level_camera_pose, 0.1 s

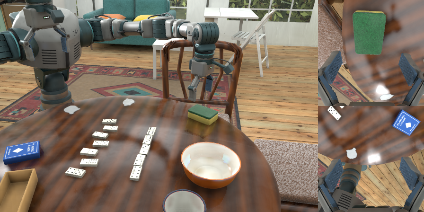R -316 220 735, 0 100 1, -66 0 -75, 96. L 148 397 838, -1 100 0, -65 0 -76, 96. Base. Camera 487, 0 46 89, 100 0 0
R421555434500600501434500425096 L537599460499600500435500424096 B500500500

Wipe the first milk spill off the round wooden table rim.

L538602459499600500435500424096
